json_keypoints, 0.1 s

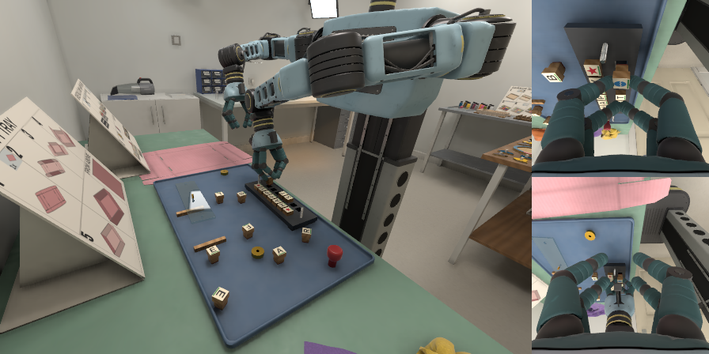R 306 -274 168, 0 34 -94, -100 0 0, 30, tips 18 -23 131, 19 23 131, -19 23 131, -19 -23 131. L 309 -55 67, -1 42 -91, -100 -3 0, 14, tips 19 16 130, 19 -14 130, -19 -5 127, -19 5 127. Base. Camera 671 471 374, -49 -75 -44, -85 52 6
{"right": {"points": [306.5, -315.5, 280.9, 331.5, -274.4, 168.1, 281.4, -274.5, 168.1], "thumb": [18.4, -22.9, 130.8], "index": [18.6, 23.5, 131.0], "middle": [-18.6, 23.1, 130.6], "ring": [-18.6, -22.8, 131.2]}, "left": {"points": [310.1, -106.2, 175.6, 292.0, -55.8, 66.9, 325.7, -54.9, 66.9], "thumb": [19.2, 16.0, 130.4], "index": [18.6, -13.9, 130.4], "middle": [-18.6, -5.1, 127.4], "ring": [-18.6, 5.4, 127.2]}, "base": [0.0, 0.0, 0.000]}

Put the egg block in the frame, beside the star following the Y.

{"right": {"thumb": [18.4, -22.7, 130.8], "index": [18.6, 23.7, 130.6], "middle": [-18.6, 23.2, 130.6], "ring": [-18.6, -22.7, 131.2]}, "left": {"points": [311.5, -105.4, 170.0, 300.0, -54.8, 61.4, 320.0, -54.2, 61.4], "thumb": [19.2, -1.1, 123.4], "index": [16.6, 14.1, 114.5], "middle": [-18.6, 12.0, 117.4], "ring": [-18.6, -11.6, 117.2]}, "base": [-0.1, -0.1, 0.000]}
